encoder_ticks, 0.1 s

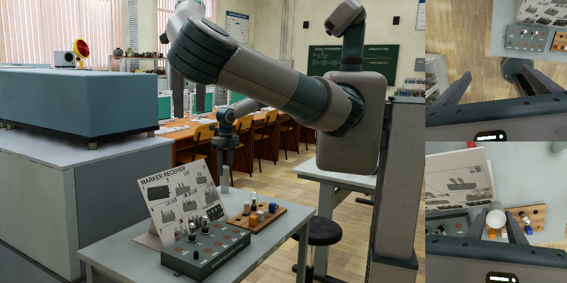R joints 89 51 -106 109 -97 74 -91, 561 -295 221, 0 -1 -100, -50 -87 0, 43. L joints 121 57 -87 118 119 -106 66, 455 299 579, 0 0 -100, 0 -100 0, 128. Torso joints 860. Base. Camera 28 1200 709, 36 -91 -21, -93 -37 2
3056,2631,839,3290,943,2891,1013,43,3422,2693,1054,3393,3403,840,2801,128,860,0,0,2048

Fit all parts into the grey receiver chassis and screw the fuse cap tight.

3047,2543,854,3306,938,2903,1117,31,3422,2693,1054,3395,3403,840,2802,128,860,0,0,2048
